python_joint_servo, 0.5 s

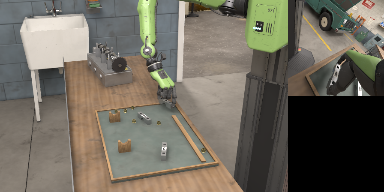R joints -60 117 112 19 47, 330 -299 913, 0 -1 -100, 18 98 -1, 52, tips 15 0 125, 15 90 126, 7 44 63, -10 42 56. Torso joints 771. Base. Camera 1363 519 1562, -66 -61 -43, -67 74 -1
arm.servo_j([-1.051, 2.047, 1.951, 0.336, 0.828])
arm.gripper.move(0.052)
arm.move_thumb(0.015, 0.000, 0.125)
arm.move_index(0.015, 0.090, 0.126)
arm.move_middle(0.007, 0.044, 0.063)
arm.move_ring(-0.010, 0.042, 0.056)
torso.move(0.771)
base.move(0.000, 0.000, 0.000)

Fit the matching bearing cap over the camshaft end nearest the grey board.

arm.servo_j([-1.050, 2.047, 1.952, 0.335, 0.828])
arm.gripper.move(0.037)
arm.move_thumb(0.015, 0.015, 0.125)
arm.move_index(0.016, 0.076, 0.125)
arm.move_middle(0.007, 0.044, 0.064)
torso.move(0.829)
